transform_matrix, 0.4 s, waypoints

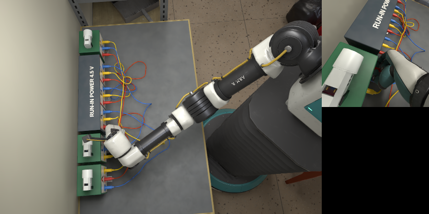R 530 -453 37, 45 1 -89, -64 -69 -34, 0, tips 14 39 105, 18 58 109, 7 46 62, -10 43 56, -22 42 51. Base. Camera 484 -182 1094, -20 -20 -96, -71 71 0
matrix: 0.616 -0.644 0.453 0.530 -0.728 -0.686 0.015 -0.453 0.301 -0.339 -0.891 0.037; gripper: 0.000; thumb: 0.014 0.039 0.105; index: 0.018 0.058 0.109; middle: 0.007 0.046 0.062; ring: -0.010 0.043 0.056; little: -0.022 0.042 0.051
base: 0.000 0.000 0.000

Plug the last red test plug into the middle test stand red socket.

matrix: 0.618 -0.635 0.464 0.527 -0.722 -0.692 0.015 -0.453 0.312 -0.344 -0.886 0.037; thumb: 0.022 0.062 0.088; index: 0.025 0.031 0.088; middle: 0.007 0.045 0.061; ring: -0.010 0.044 0.056; little: -0.022 0.042 0.050
base: 0.001 0.000 0.001
